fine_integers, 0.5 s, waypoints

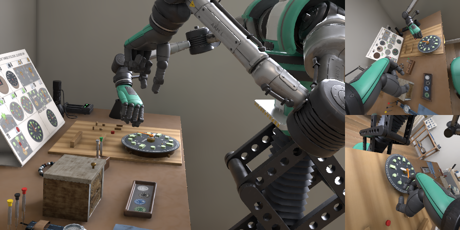R 465 -190 835, 12 9 -99, -63 77 -1, 11, tips 17 28 106, 17 66 108, 7 44 74, -10 40 64, -21 39 58. L 401 230 1062, 0 0 -100, -57 82 0, 17, tips 15 -24 124, 15 -69 126, 7 -43 74, -10 -40 66, -21 -39 60. Base. Camera 386 1011 1206, -5 -97 -26, -99 3 10
46510,-19024,83509,-10122,28229,620,1131,1706,2837,10635,1737,6582,10768,660,4354,7351,-977,4031,6429,-2148,3894,5816,40105,23034,106243,9350,-29931,39,1734,1525,-2390,12415,1542,-6950,12579,658,-4298,7380,-988,-4006,6622,-2122,-3882,5977,0,0,0

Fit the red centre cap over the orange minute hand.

51180,-22695,81538,4438,30523,-74,1081,1703,2848,10634,1737,6628,10764,659,4361,7371,-977,4031,6629,-2125,3904,5851,40109,23060,106184,9350,-29933,25,1760,1529,-2393,12415,1533,-6920,12574,655,-4306,7399,-996,-4112,6555,-2099,-3874,5981,21,-13,9
